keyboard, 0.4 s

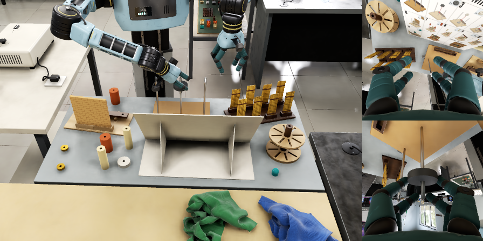R -5 754 1112, 51 72 47, -67 -1 74, 49, tips 18 -32 131, 19 33 131, -19 15 128, -19 -15 128. L 154 612 991, 0 100 0, -98 0 -20, 41, tips 19 29 131, 19 -29 131, -19 -29 131, -19 28 131. Base. Camera 1754, -1 65 76, 100 1 0

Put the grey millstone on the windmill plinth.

R> d1 f71 w1 x14 thumb 0 -4 0 index 0 6 1 middle 0 6 1 ring 0 -6 1
